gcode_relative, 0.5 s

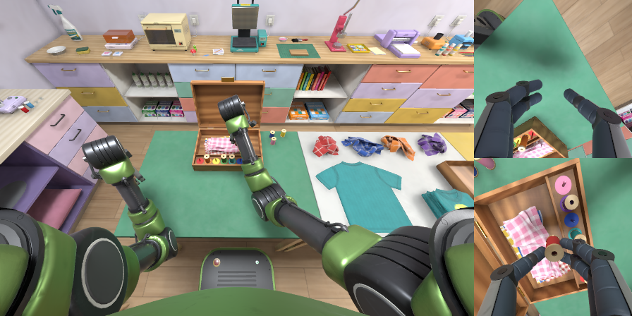R 624 0 947, -3 -2 -100, -97 22 2, 17, tips 0 -17 144, 12 19 146, -12 15 146. L 414 403 962, 0 0 -100, 67 74 0, 33, tips 0 26 145, 12 -25 146, -12 -24 146. Base. Head 0 55. Camera 106 1 1533, 57 0 -82, 0 -100 0

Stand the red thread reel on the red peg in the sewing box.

T1 G91 G1 X-28.7 Y99.8 Z0.7 A-0.6 B0.6 C4.6 S1.5
T2 G91 G1 X0.0 Y0.0 Z0.0 A0.0 B0.0 C0.0 S33.5
